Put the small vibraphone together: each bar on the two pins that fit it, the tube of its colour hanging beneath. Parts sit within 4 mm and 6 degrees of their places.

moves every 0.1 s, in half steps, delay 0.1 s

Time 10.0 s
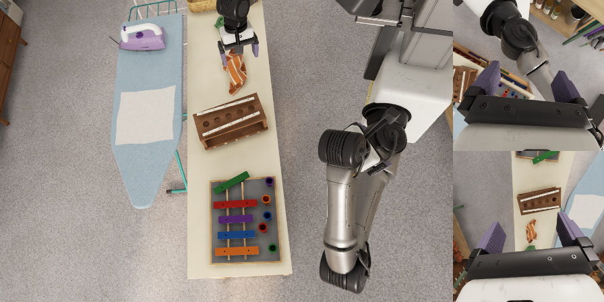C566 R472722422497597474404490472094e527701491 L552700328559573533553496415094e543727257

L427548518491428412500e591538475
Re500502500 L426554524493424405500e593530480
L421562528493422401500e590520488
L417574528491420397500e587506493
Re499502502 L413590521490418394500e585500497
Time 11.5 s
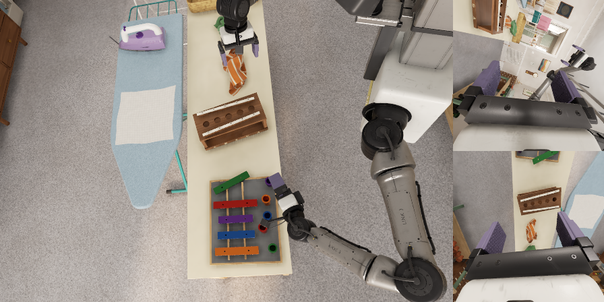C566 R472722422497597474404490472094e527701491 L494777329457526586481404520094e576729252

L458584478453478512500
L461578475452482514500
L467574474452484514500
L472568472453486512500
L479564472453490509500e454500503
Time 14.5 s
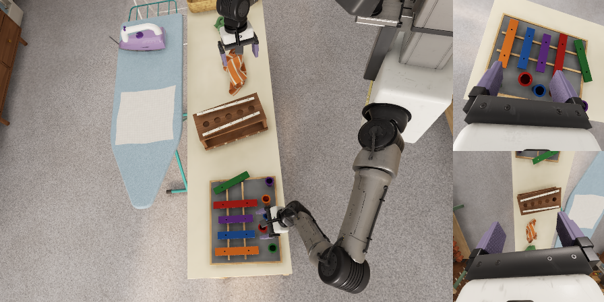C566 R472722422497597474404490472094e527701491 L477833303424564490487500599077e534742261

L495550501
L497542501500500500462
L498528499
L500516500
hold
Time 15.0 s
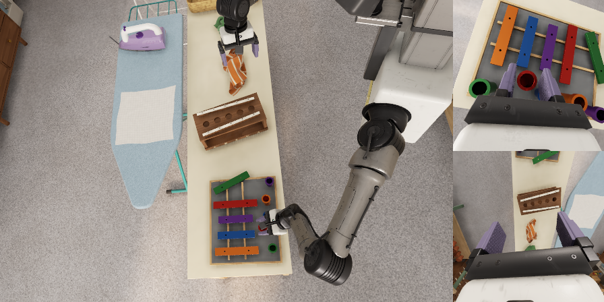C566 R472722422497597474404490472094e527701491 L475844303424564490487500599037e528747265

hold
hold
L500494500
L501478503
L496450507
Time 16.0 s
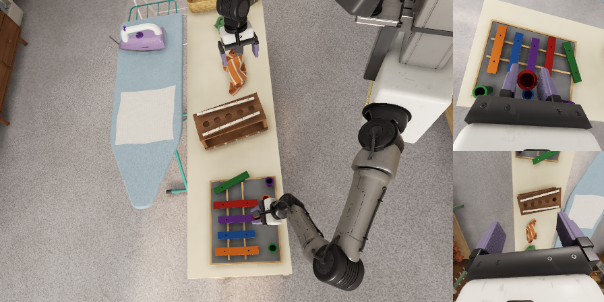C566 R472722422497597474404490472094e527701491 L469822315424565496495500600036e533740261

L456452588500518500500e454504524
L454460591502518501500
L450466594502520501500
L452474595500520500500
L451476596500520500500
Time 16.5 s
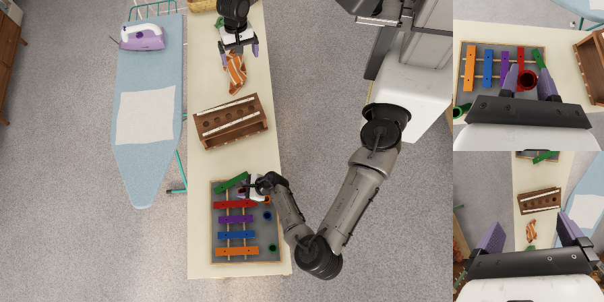C566 R472722422497597474404490472094e527701491 L457812340424565510513500599036e518742269

L451478596500520500500
L453480596500520500500
L452482597502520501500
L452486597502522501500e439496564
L452488597500522500500e441494570
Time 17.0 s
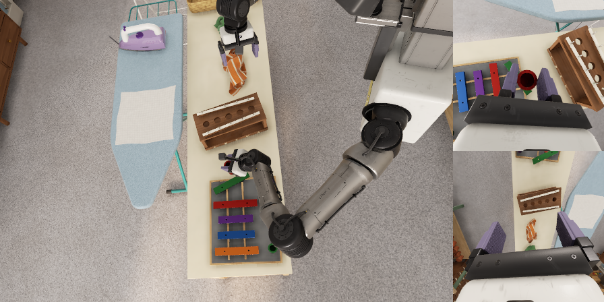C566 R472722422497597474404490472094e527701491 L443807367427564525532500595036e501742285

L452488595500520500500e445490570
L451490596500520500500e448496576
L452492597499520502500e453492577
L452492597500520500500e456494583
L452492597500520500500e462488582
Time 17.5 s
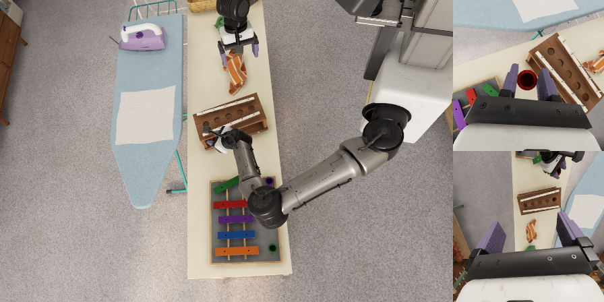C566 R472722422497597474404490472094e527701491 L430804394434564538550500587036e487741307

L453492596500520500500e464490590
L453494596500520500500e469488593
L454496594500520500500
L458506584500518500500
L464514569500516500500
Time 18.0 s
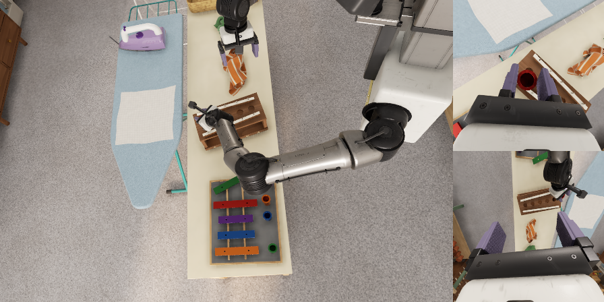C566 R472722422497597474404490472094e527701491 L417804419442564550565500576036e479737332

L479520543500510500500
L492522518
L499518502500500500500
L499506497
hold
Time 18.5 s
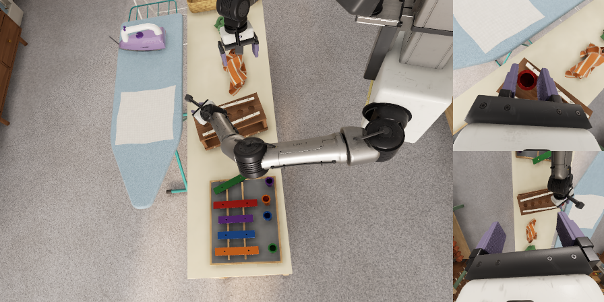C566 R472722422497597474404490472094e527701491 L414808426444564552568500573036e479739341

hold
L501510498
L504522498
L503534499502500501500
L501538498
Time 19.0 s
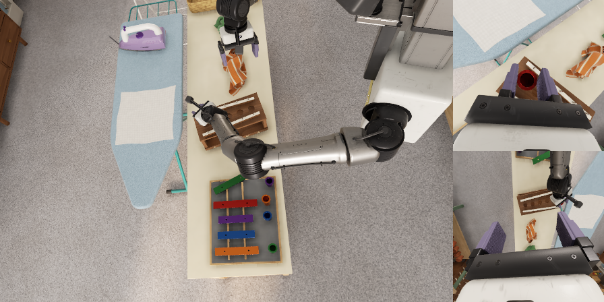C566 R472722422497597474404490472094e527701491 L415812425444564553568500573036e479743341

L501534498
L500528500
L500530500
L502538501
L502550501
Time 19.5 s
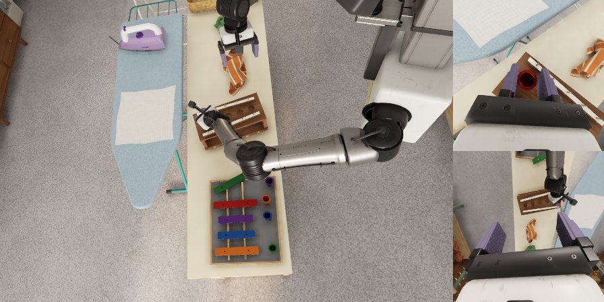C566 R472722422497597474404490472094e527701491 L415821425444564553568500573036e480750342

L500556500
L498554499
L500546500500502500510
L501530498
L500516500
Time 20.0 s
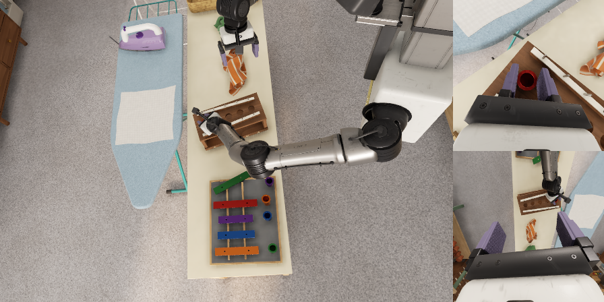C566 R472722422497597474404490472094e527701491 L415834425445564553569500572040e483760346

hold
L500502500
hold
hold
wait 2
L500488500
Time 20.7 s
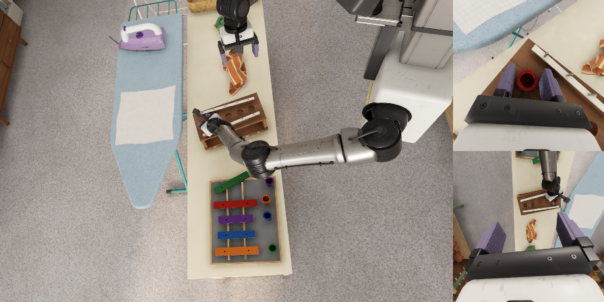C566 R472722422497597474404490472094e527701491 L415835425444564553569500572046e483761347

L501474498
L502462497500498500500
L509458489500496500500
L525464466500492500500
L541476441500486500510
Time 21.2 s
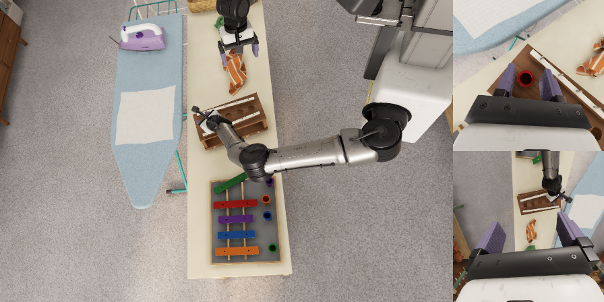C566 R472722422497597474404490472094e527701491 L417826422443564551567500575046e482755338

L556486424500480500500
L562490418501478503500
L564496415501478503500
L564500415502478501500
L565502413502478501500
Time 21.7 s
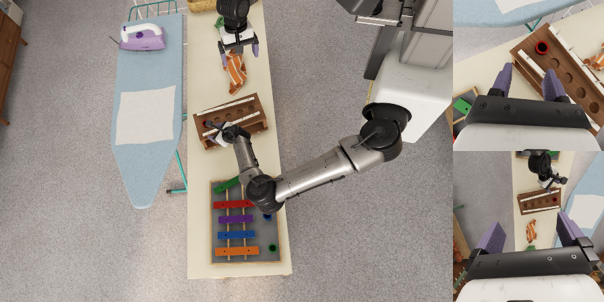C566 R472722422497597474404490472094e527701491 L434823399433563539550500586056e489759312

L563506412502478501500
L565508413500478500500
L565508413500478500500
L565508413499478502500
L566508411499478502500
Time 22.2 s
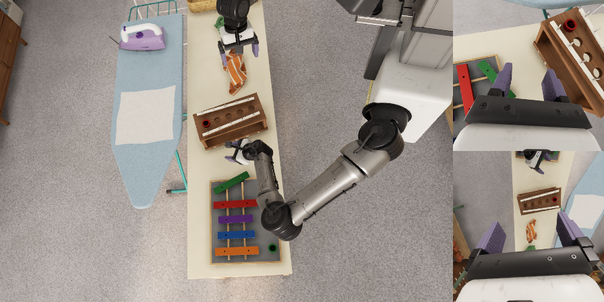C566 R472722422497597474404490472094e527701491 L452824375425562525531500595056e501761292

L566508411500478500500
L565510413500478500500
L565512413499478502500
L565512413499476502500
L565516413500476500500
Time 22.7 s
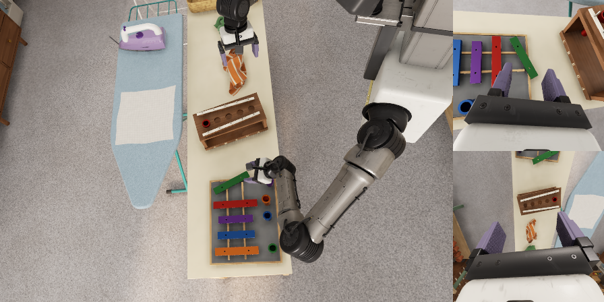C566 R472722422497597474404490472094e527701491 L470826351421561508511500599056e515759277

L563522416500478500500
L556532428499482502500
L543538442499486502500
L525536466500492500500
L511528485500496500500
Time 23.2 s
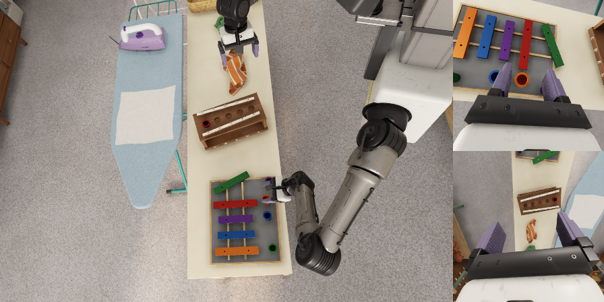C566 R472722422497597474404490472094e527701491 L483835334420560496496500600056e524758270

L504516498
hold
hold
hold
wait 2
L497500501
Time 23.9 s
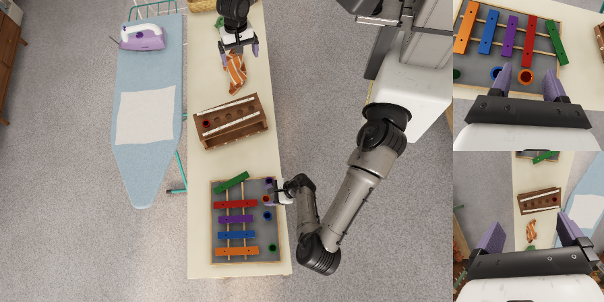C566 R472722422497597474404490472094e527701491 L483837334420560496495500600056e523759271

hold
hold
hold
L497510501
L491522499
L488534500e486516515
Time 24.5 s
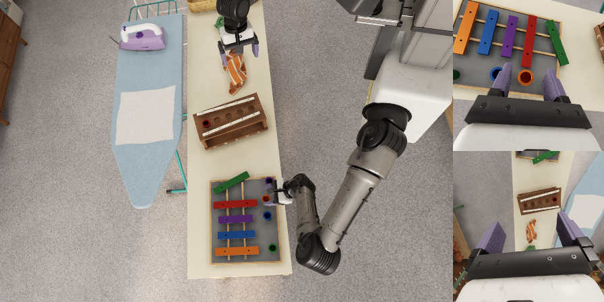C566 R472722422497597474404490472094e527701491 L482838334420560496495500600056e523761272

L487542499500500500470
L490534501
L498522499
hold
L500502500
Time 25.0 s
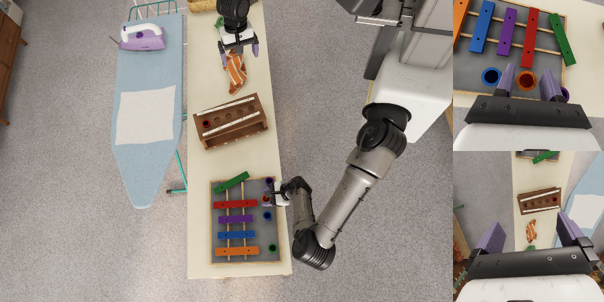C566 R472722422497597474404490472094e527701491 L480846334420560496495500600038e521764275

hold
hold
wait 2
L500488500
L499474502
L496454507
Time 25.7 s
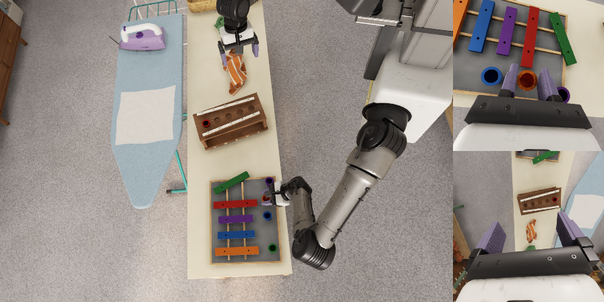C566 R472722422497597474404490472094e527701491 L480845334420560496495500600037e521763274

L490436517
L479428536
L467430557502502501500
L460438572502504501500
L456448579e451506541
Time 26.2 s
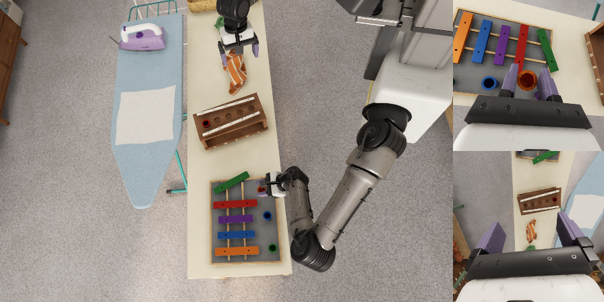C566 R472722422497597474404490472094e527701491 L475827343420560497496500600037e517759275

L454456582500502500500
L450462586500502500500
L451468587500504500500
L451472587
L451474587500504500500
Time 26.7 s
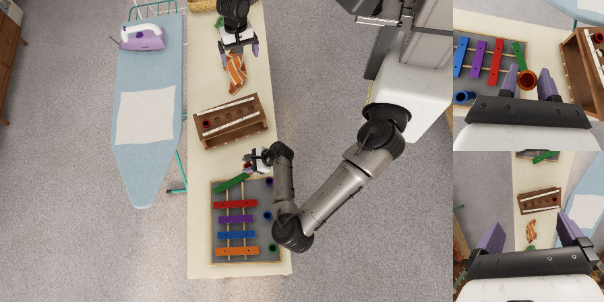C566 R472722422497597474404490472094e527701491 L462817367420560499499500600037e502763292

L451474587
L451478587
L450480589502502501500
L449482591502504501500e461498583
L450482589500504500500
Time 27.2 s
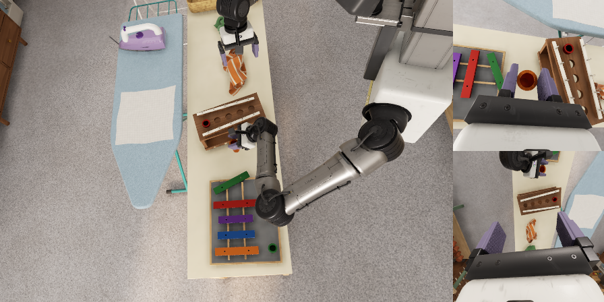C566 R472722422497597474404490472094e527701491 L448811391420560501501500600037e491765313

L450482589500504500500
L450482589500504500500
L450484589500504500500
L451486587
L457498577502502501500
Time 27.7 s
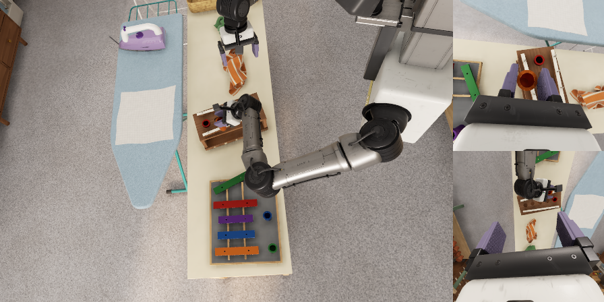C566 R472722422497597474404490472094e527701491 L434806416420561503504500600037e484764337

L464508565502504501500
L480516539
L491520516
L499516502
hold
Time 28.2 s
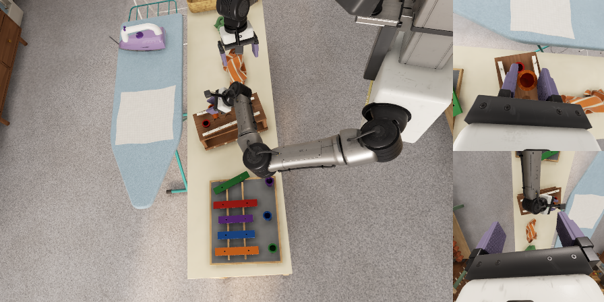C566 R472722422497597474404490472094e527701491 L427809428420560505506499600037e484765348

hold
hold
hold
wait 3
L500510500497500501500
L500522500
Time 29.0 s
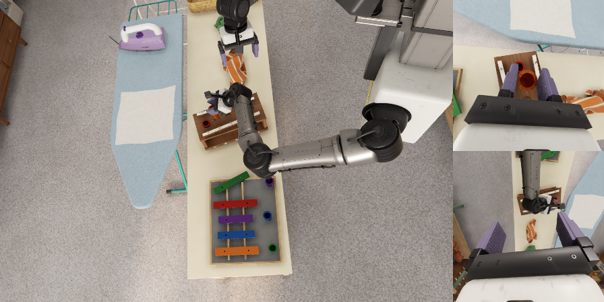C566 R472722422497597474404490472094e527701491 L427809427420560505506499600037e484766348

L501534503
L499540502
L500538500
L502528501
L500526500
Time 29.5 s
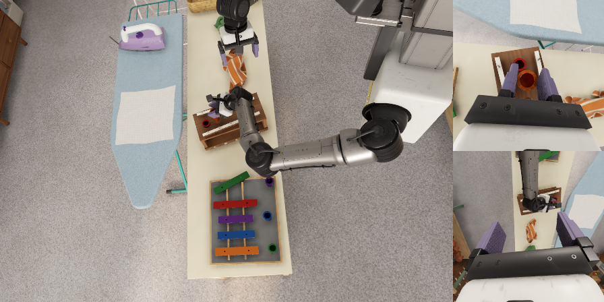C566 R472722422497597474404490472094e527701491 L427819428420560504506500600037e486770350

L500532500
L500544500
L500552500
L502552501
L501544498500500500510
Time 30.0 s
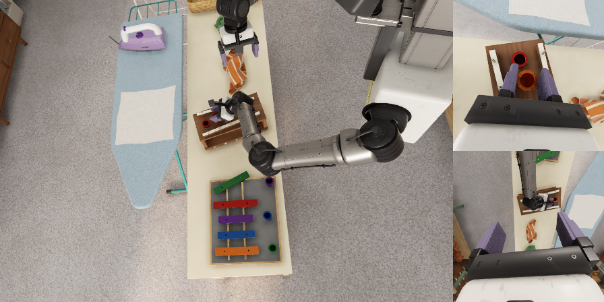C566 R472722422497597474404490472094e527701491 L427830428420560504506501600037e489776353

L501528498500500500508
L500514500
hold
L500502500
hold
